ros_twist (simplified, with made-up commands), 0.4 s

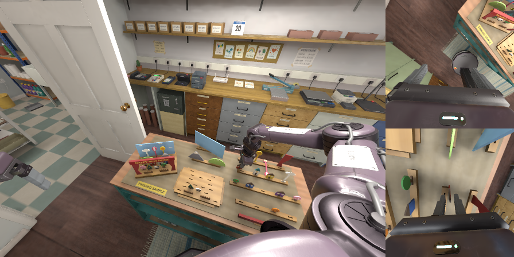R 428 -475 76, 5 -3 -100, 90 -44 5, 20. L 419 344 431, 0 0 -100, -1 -100 0, 110. Base. Head -22 42. Camera 121 -20 777, 69 -29 -67, -38 -93 0

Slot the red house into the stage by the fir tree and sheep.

right_twist: {linear: {x: 0.001, y: -0.001, z: -0.021}, angular: {x: 0.00, y: 0.00, z: 0.00}}
right_gripper: {position: 0.001}
left_twist: {linear: {x: 0.000, y: 0.000, z: 0.000}, angular: {x: 0.00, y: 0.00, z: 0.00}}
left_gripper: {position: 0.110}
cmd_vel: {linear: {x: 0.000, y: 0.000}, angular: {z: 0.000}}
head: {pan: 0.00, tilt: 0.00}
